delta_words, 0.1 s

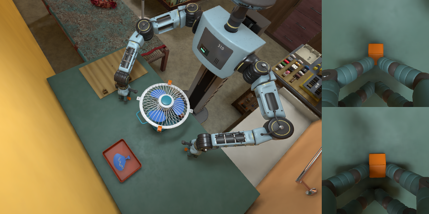R -136 955 528, 0 100 0, -26 0 -97, 13, tips 19 -12 130, 19 17 131, -19 4 130, -19 -6 130. L 294 943 176, 0 100 0, 24 0 97, 3, tips 18 10 130, 19 -9 129, -19 -6 130, -19 5 130. Base. Camera 971, 10 89 43, 99 -11 0

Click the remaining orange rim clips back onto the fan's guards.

R right 0 close 13t500529481i500455466m500460462r500540463 L down 2 tipaway 0 close 3t500491496i500513494m500516492r500484491 B500500500
